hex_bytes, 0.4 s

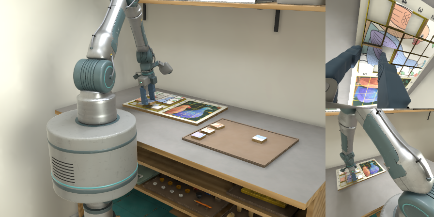R -61 595 1873, 12 98 16, 60 -20 77, 46. Base. Camera 652, 0 33 94, 100 0 0

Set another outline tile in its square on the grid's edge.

7E980680A8008008008F8800800800
